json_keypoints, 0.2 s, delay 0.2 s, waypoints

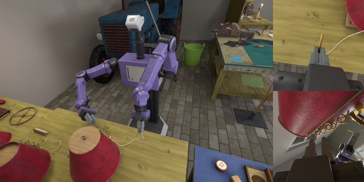R 631 -89 195, 52 85 9, -54 41 -74, 17. L 558 178 141, 37 8 -93, -2 -99 -10, 5. Base. Camera 990 383 787, -72 -34 -61, -37 92 -8
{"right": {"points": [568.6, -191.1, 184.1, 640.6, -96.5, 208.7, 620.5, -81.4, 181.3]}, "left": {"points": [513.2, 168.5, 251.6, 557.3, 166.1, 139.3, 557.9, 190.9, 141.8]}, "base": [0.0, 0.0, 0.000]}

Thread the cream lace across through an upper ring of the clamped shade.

{"right": {"points": [567.4, -191.0, 184.5, 640.0, -96.7, 208.6, 620.0, -81.6, 181.0]}, "left": {"points": [519.0, 96.6, 279.0, 578.9, 108.1, 175.2, 587.2, 124.2, 183.7]}, "base": [0.0, 0.0, -0.001]}
